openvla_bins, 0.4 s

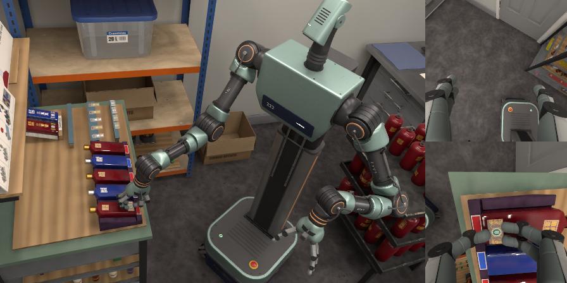R -319 253 1480, -39 70 60, -88 -9 -47, 15, tips 0 -17 129, 12 16 131, -12 16 131. L 267 374 1264, -41 83 39, -73 -55 41, 126, tips 0 75 145, 12 -74 147, -12 -74 147. Base. Camera 1331, 13 -69 -71

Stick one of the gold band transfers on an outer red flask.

127 130 130 128 128 128 28 128 128 128 128 128 128 128 128 128 128 128 128 128 128 128 255 128 128 128 128 128 128 128 128 128 128 128 128
